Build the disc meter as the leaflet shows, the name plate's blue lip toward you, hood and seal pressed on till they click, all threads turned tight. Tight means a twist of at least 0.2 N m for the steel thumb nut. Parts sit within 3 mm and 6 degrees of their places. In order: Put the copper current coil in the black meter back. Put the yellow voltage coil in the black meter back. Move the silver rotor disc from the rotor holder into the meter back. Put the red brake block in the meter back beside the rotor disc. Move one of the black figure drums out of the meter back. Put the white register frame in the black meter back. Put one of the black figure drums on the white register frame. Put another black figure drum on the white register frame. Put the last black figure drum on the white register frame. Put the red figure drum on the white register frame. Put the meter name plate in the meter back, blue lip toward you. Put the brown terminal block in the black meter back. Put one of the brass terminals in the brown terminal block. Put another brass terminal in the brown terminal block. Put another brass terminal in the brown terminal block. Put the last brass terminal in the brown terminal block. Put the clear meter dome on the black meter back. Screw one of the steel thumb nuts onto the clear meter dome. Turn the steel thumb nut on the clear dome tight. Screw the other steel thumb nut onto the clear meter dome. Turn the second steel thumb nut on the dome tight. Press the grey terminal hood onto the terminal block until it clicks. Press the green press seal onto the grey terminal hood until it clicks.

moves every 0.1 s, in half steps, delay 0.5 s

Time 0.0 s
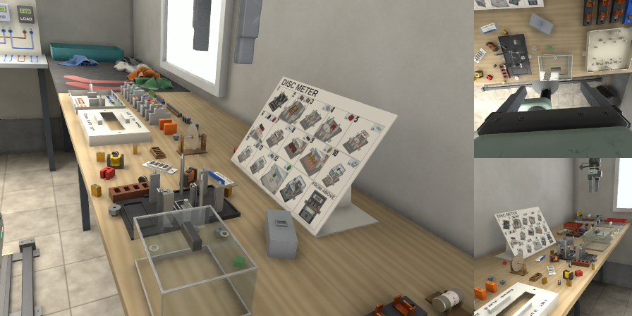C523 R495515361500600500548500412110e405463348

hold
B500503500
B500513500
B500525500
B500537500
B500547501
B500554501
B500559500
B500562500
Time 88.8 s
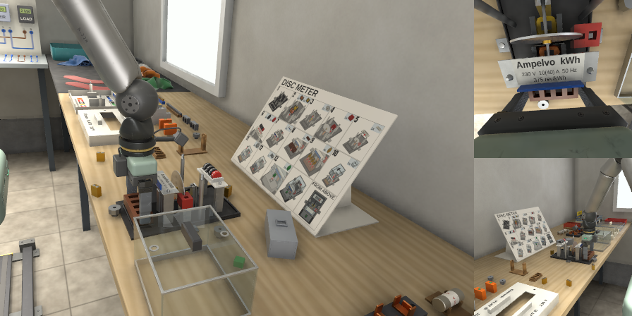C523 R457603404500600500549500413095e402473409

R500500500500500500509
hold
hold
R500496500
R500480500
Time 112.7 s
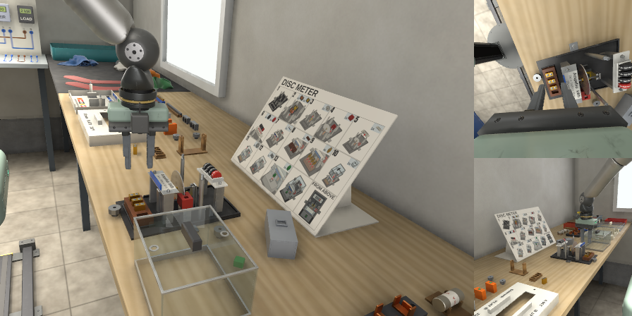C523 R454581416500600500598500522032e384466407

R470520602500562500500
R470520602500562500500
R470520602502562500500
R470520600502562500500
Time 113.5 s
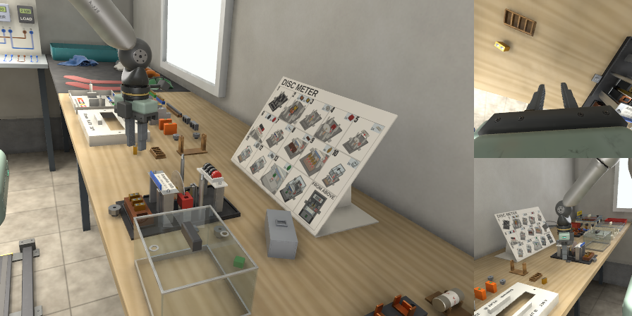C523 R441589462500600499574499433032e388469424

R489514540502526500500
R493512523502514500500
R497506510500506500500
hold
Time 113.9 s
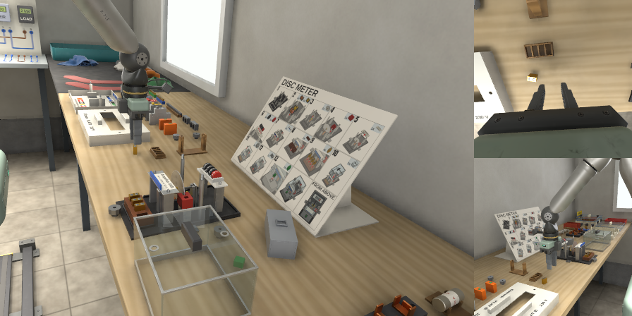C523 R434593483500600500539500408032e390473436

hold
R500504500
R500518500
R500530500500498500500
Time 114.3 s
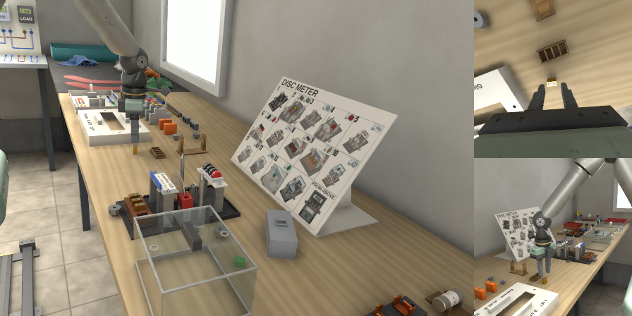C523 R432596490500600500523500403032e390475440

R500528498
R500522500
R500512500
hold
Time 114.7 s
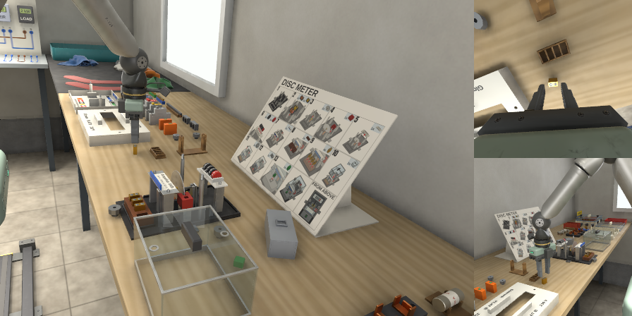C523 R432598490500600500523500403032e391475441

hold
R500500500500500500479
hold
hold
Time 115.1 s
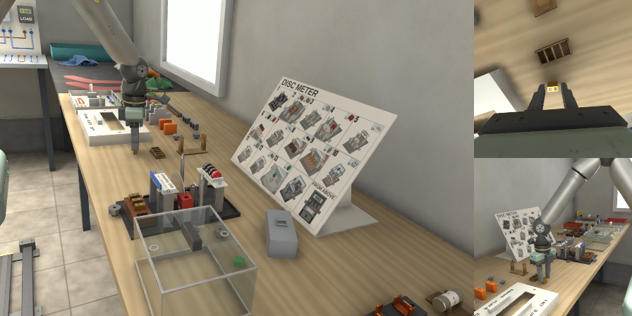C523 R432603490500600500524500403032e393477443

hold
hold
hold
hold
hold
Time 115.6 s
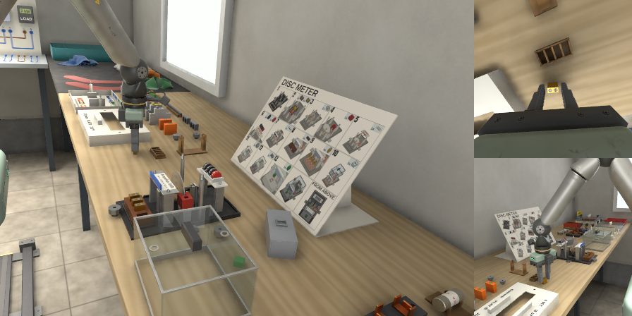C523 R432603490500600500524500403020e393477443

R502478498
R503456492500504500500
R510452467500514500500
R519458439500524500500
R526462412500534500500
R530466396500542500500
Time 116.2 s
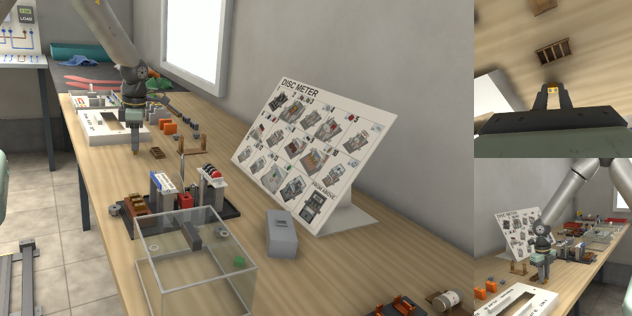C523 R432601490500600500524500403020e393477443

R535470389500544500500
R535472387498544500500
R535474387498544500500
R535474387500546500500
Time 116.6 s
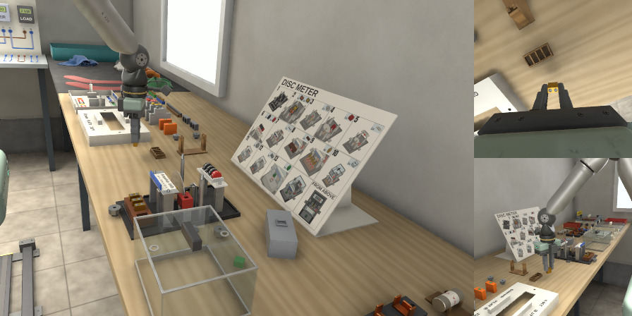C523 R436591478500600500506500400020e387471433

R533474389500544500500
R535474389498544500500
R535474389498544500500
R535476387500546500500
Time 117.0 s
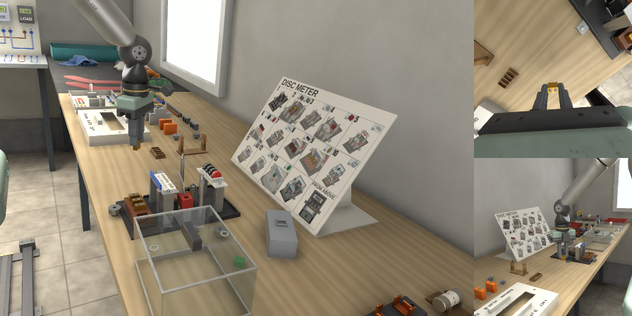C523 R444585452500600500472500404020e382467422

R535490389500544500500
R534506393498542500500
R529526406498538500500
R523544425500530500500
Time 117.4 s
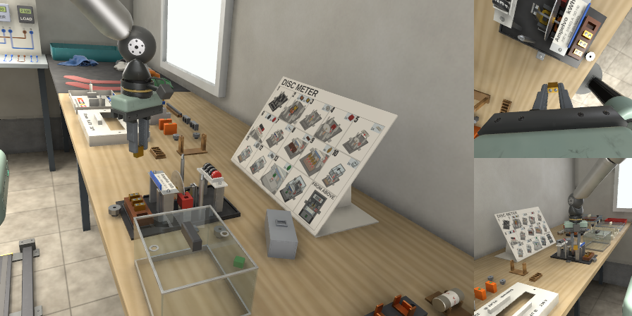C523 R451579427500600500440500420020e380465415

R516558452500518498500
R507564475498510498500
R501552492
R500534500500500500500
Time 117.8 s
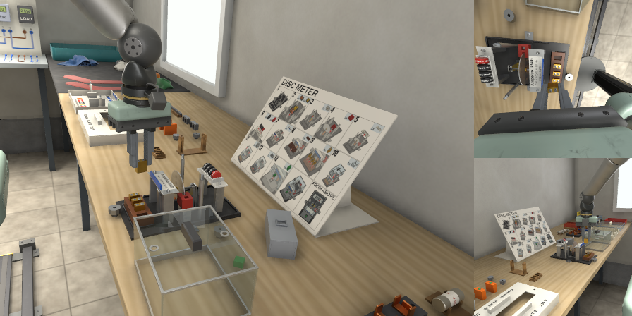C523 R458580404500600500418500443020e387467412

R500516502
hold
R500498500
hold
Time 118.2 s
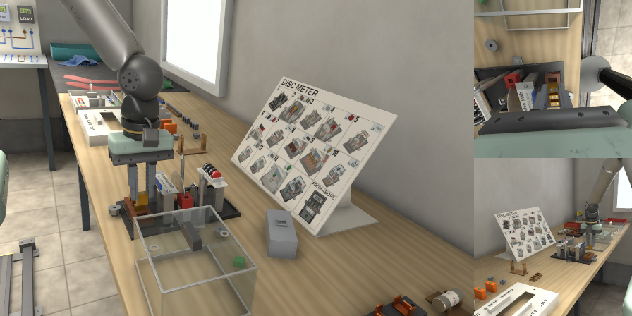C523 R461594397500600500413500451020e397471412

hold
hold
R500502500
R500506500
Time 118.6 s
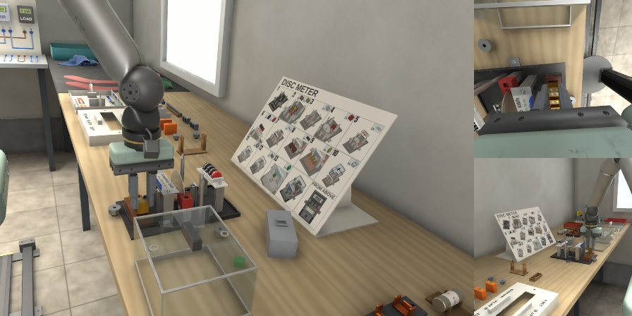C523 R461595397500600500413500451020e399472413

R500510500
R500510500
R500510500
R500510500
R500512502
R500512502
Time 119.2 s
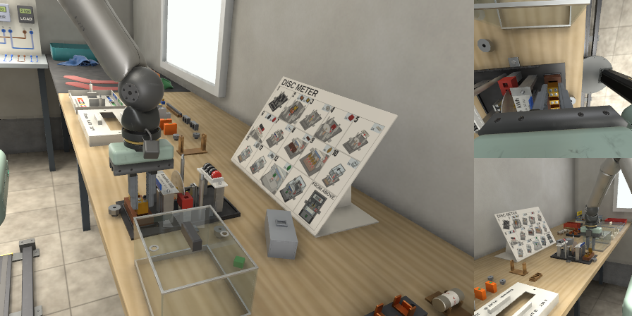C523 R461596397500600500413500451020e400473413

R500510500
R500506500
hold
R500502500
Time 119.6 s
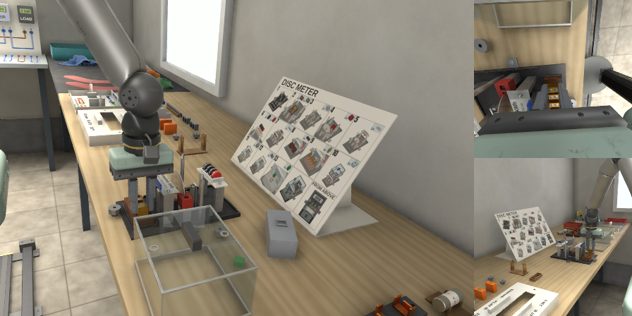C523 R461598397500600500413500451020e401474413

hold
R500502500500500500510
R500502500500500500509
hold
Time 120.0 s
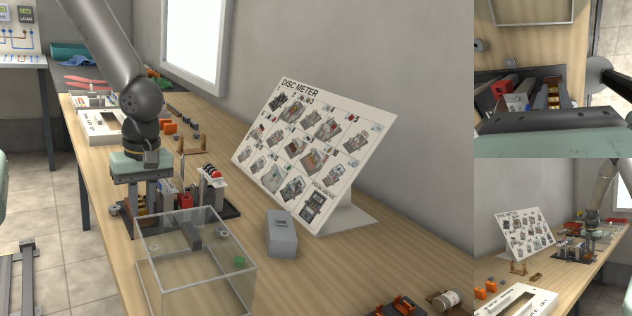C523 R461600397500600500413500451020e402474413

R500486500
R500464500
R500442498
R502424496500500500496
R510428485
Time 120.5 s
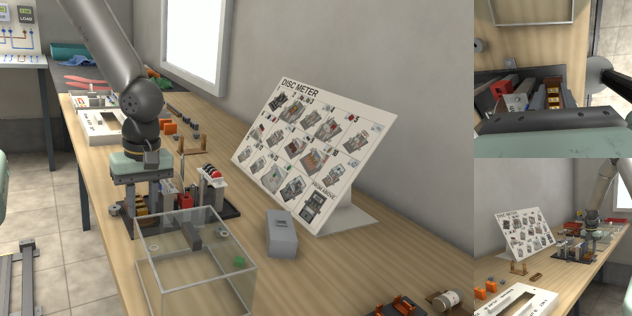C523 R461600397500600500413500451029e402474413

R521446469
R536466449500502502500
R550476428500504500500
R560480414500504500500
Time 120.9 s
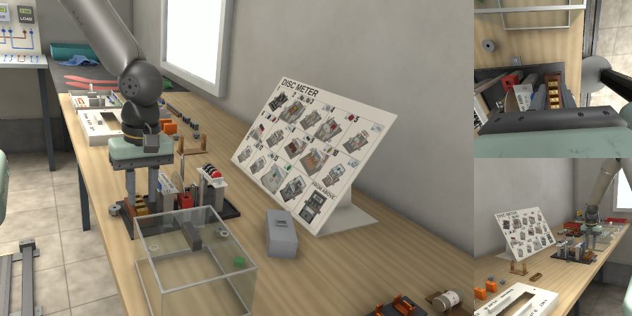C523 R461588396500600500413500451025e394470412

R562482410500504500500
R560484412
R557486417500502500500
R550488428
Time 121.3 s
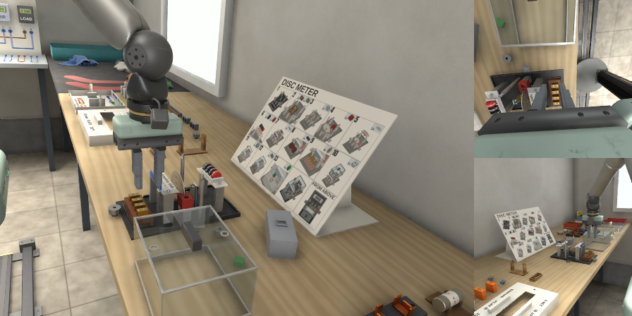C523 R469579386500600500412500452025e396471409

R541494441498502498500
R531496456498504498500
R521498469
R510500483
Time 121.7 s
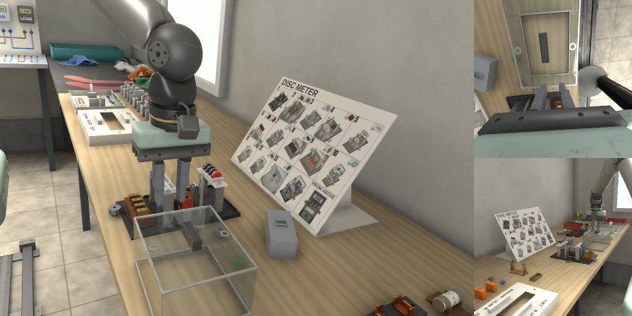C523 R482575366500600501411500454025e409478403

hold
R502500502
hold
hold
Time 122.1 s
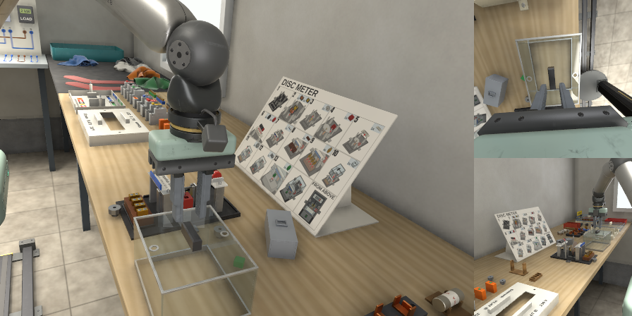C523 R489574356500600500410500456025e416483398

R500512500
R500532500
R500540500
R500532500
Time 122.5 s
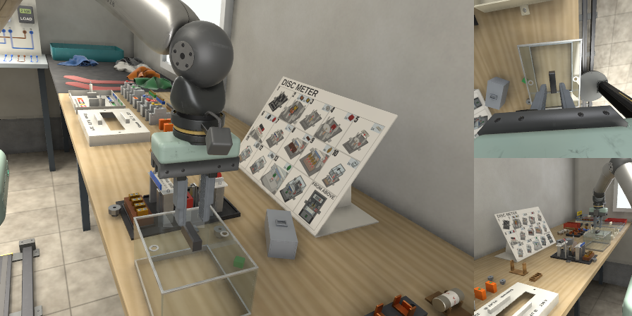C523 R490574355500600500410500456025e416484398

R500520500
hold
hold
R500500500500500500482
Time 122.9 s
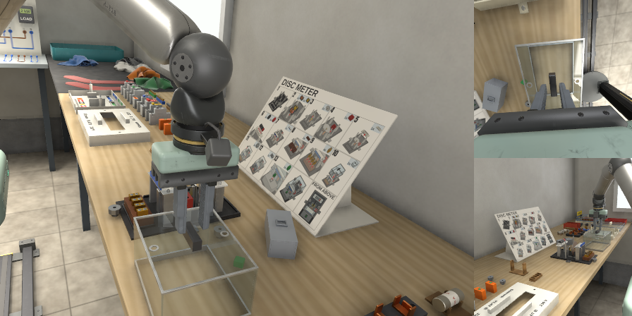C523 R490580355500600500410500456025e418485397

R500500500
hold
hold
hold
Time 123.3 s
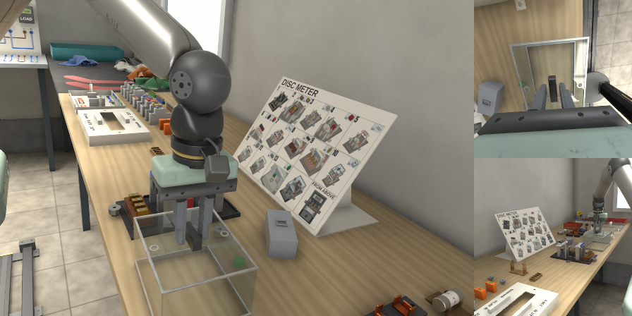C523 R490582355500600500410500456025e419486397

hold
R500476502500498500500
R499454508500494500500
R497438525500482500500
R495432545500468500500
R493430563500456500500
R490430570500448500500
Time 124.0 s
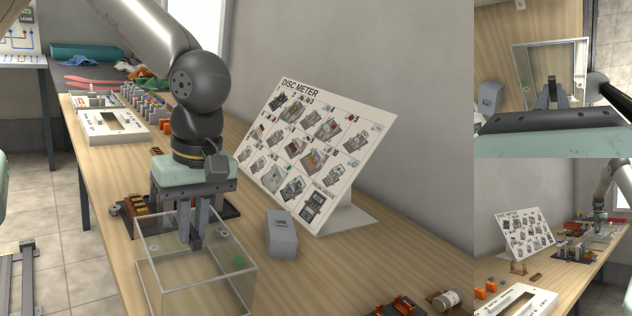C523 R490582355500600500410500456013e418486397

R493434573500446500500
R491438576500444500500
R491446580500442500500
R492456582502442500500
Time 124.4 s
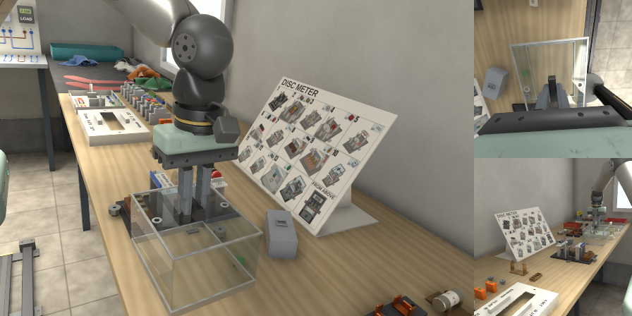C523 R489568362500600500420500440013e411479401

R490472584502440500500
R490484588500436500500
R491488590500436500500
R490490586500438500500
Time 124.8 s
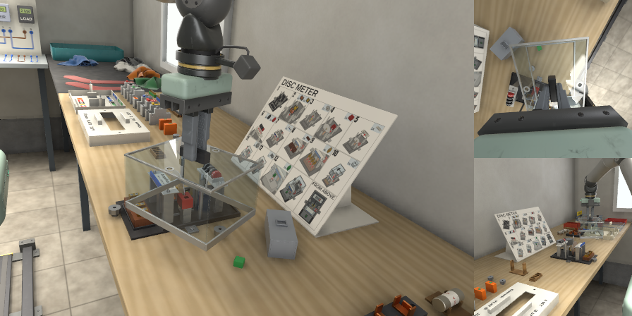C523 R487554379500600499453500412013e402473405

R491492578500444500500
R492494567500452500500
R494504553502462500500
R496516535502474500500
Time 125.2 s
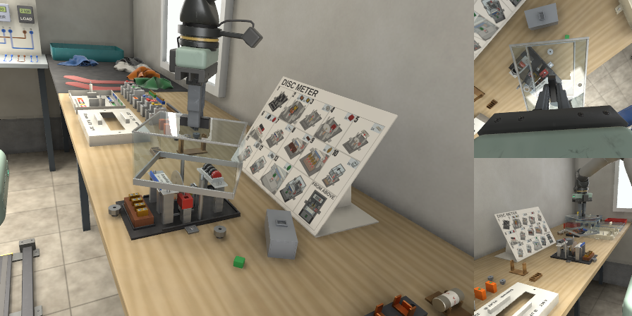C523 R485548401500600500506500400013e396471409

R498524518500488500500
R499524506500496500500
R500514500
hold
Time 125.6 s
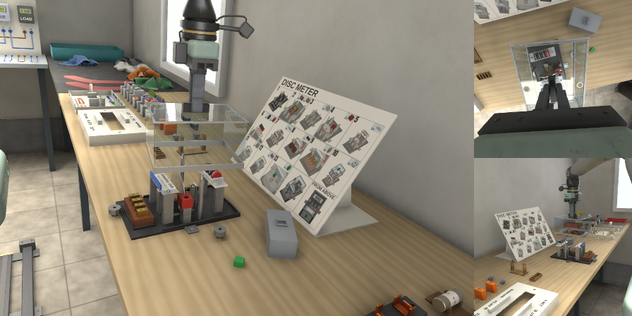C523 R483547415501600500540500408013e394470411

R500498500
hold
R500500500
R500516500
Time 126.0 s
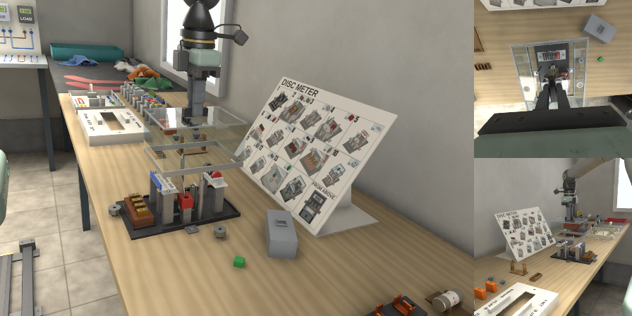C523 R483553418500600501549500413013e395470412

R500532500
R500542500
R498544500
R498542502
R500542502
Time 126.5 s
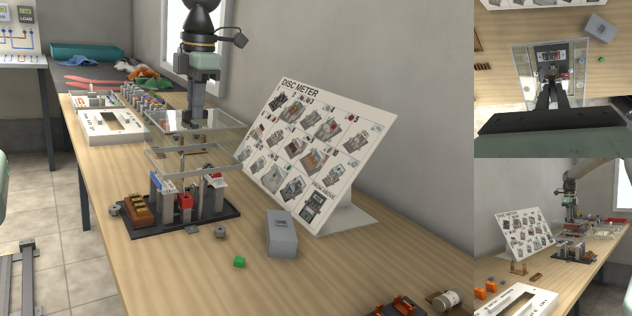C523 R483553418501600501548500412013e396471412

R500544500
R498544500
R500542500498500500500
R500542500
